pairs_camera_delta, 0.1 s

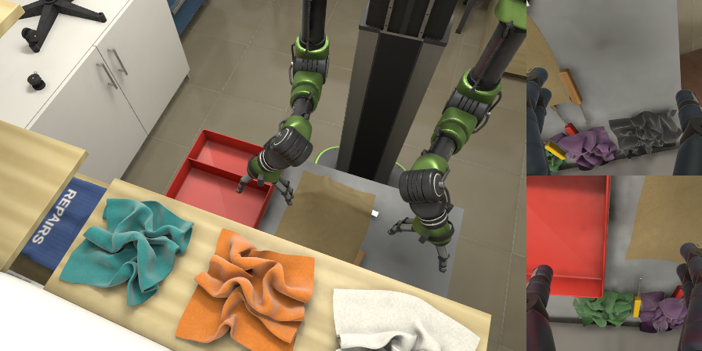R 4 52 1130, 2 59 81, 98 16 -14, 126, tips 0 -75 146, 12 74 147, -12 74 147. L 400 186 1024, 3 54 84, 68 61 -41, 126, tips 0 75 145, 12 -74 147, -12 -74 147. Base. Camera 1183, -8 -48 -88

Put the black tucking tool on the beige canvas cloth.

R: position x=+2 y=+12 z=+22 rotation rx=+0.0 ry=-0.1 rz=+0.0 | L: position x=+2 y=+12 z=+22 rotation rx=+0.0 ry=-0.1 rz=+0.0 | base forward=+0 left=+0 turn_left=+0.0
